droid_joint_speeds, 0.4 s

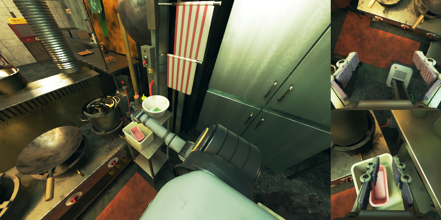R joints 10 21 93 2 -60 -155, 625 -386 227, 68 -27 -68, -36 -93 0, 27. L joints 19 120 131 103 -72 -123, 424 345 545, 41 15 -90, 31 -95 -2, 106. Torso joints 841. Camera 102 -66 823, 44 -59 -68, -80 -60 0

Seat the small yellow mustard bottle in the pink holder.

[0.34, 0.07, 0.17, -0.21, -0.62, 0.28, 0.75, 0.00, 0.00, 0.00, 0.00, 0.00, 0.00, 0.00, 0.000]
